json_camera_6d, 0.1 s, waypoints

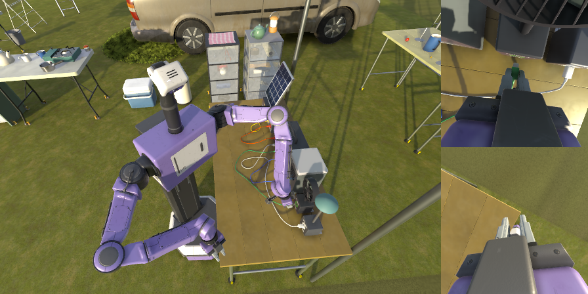R -4 482 960, 29 81 51, -74 53 -41, 24. L 373 310 1169, 41 58 71, 8 75 -66, 15. Base. Camera 1154, -4 -66 -75
{"right": {"position": [-0.004, 0.482, 0.960], "rotation": [0.601, 0.258, -0.756, -0.743, 0.528, -0.411], "gripper": 0.024}, "left": {"position": [0.373, 0.310, 1.169], "rotation": [0.907, -0.325, -0.266, 0.076, 0.750, -0.657], "gripper": 0.015}, "base": [0.000, 0.000, 0.000]}

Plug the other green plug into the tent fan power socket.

{"right": {"position": [-0.005, 0.482, 0.961], "rotation": [0.609, 0.251, -0.752, -0.737, 0.529, -0.420], "gripper": 0.024}, "left": {"position": [0.384, 0.307, 1.170], "rotation": [0.907, -0.322, -0.272, 0.067, 0.749, -0.660], "gripper": 0.000}, "base": [0.000, 0.000, 0.000]}
